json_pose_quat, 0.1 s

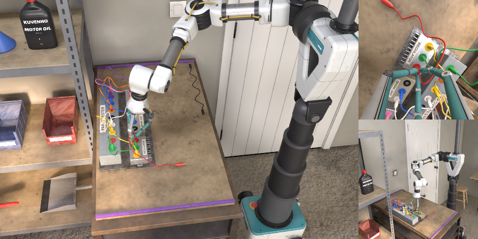R 675 -89 89, 14 0 -99, 99 -1 14, 6, tips 0 -9 200, 8 4 200, -9 5 200. Base. Camera 682 1005 1229, -12 -71 -70, -99 15 2
{"arm": {"position": [0.675, -0.089, 0.089], "rotation": [0.052, 0.708, 0.703, 0.048], "gripper": 0.006, "thumb": [0.000, -0.009, 0.200], "index": [0.008, 0.004, 0.200], "middle": [-0.009, 0.005, 0.200]}, "base": [0.000, 0.000, 0.000]}

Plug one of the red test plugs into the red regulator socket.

{"arm": {"position": [0.672, -0.090, 0.077], "gripper": 0.000, "thumb": [0.000, 0.003, 0.195], "index": [-0.005, -0.004, 0.194], "middle": [0.005, -0.003, 0.194]}}
